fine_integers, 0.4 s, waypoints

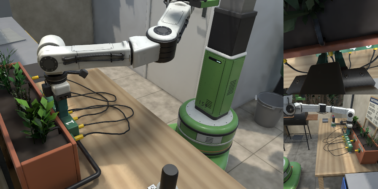R 913 67 110, 0 0 -100, 0 -100 0, 25. Base. Camera 1110 761 613, -52 -67 -53, -80 59 5
91269,6681,11007,-31380,14,41,2488,0,0,0

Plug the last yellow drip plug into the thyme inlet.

91096,6746,11864,-31379,14,43,2663,6,0,2
